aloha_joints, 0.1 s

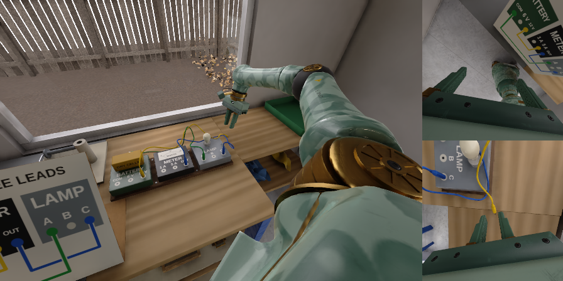R joints 108 74 -118 57 146 -90 106, 461 -604 85, 7 25 -96, 97 -23 1, 26. L joints 146 47 -123 90 162 -119 75, 489 310 333, -6 0 -100, 0 -100 0, 110. Torso joints 277. Base. Head -52 41. Camera 143 -67 521, 47 -59 -65, -79 -62 0
[2.552, 0.824, -2.155, 1.579, 2.822, -2.069, 1.316, 1.00, 1.883, 1.298, -2.056, 0.994, 2.542, -1.578, 1.849, 0.23, 0.277, 0.000, 0.000, 0.000, -0.903, 0.713]

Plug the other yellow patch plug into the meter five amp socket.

[2.557, 0.823, -2.156, 1.579, 2.827, -2.073, 1.318, 1.00, 1.848, 1.278, -2.046, 0.960, 2.564, -1.564, 1.832, 0.23, 0.276, 0.000, 0.000, 0.000, -0.903, 0.713]
